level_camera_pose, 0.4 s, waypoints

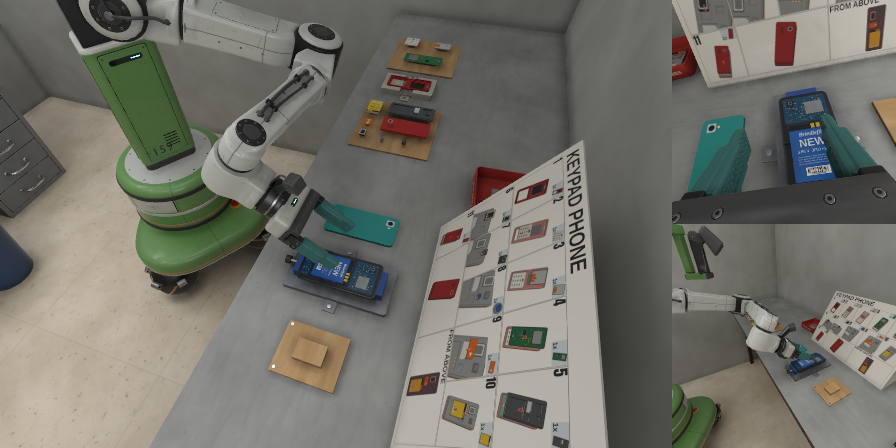R -9 545 393, 78 56 -28, -33 0 -94, 75. Base. Camera 618, -2 78 62, 100 2 0
R498636348578556472467500406075 B500500500

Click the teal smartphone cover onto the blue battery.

R506639374577557473467500406086
